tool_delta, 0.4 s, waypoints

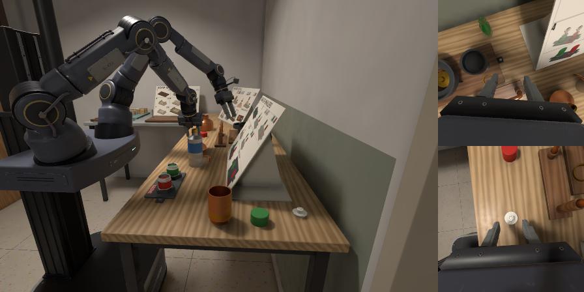R -129 270 1040, 5 90 44, 99 0 -12, 46. L 61 179 1068, 36 91 -20, -48 -1 -88, 53. Base. Camera 337, 0 30 95, 100 0 0

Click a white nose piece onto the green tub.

R501500541501501498500 L500500500500500500500 B500500500
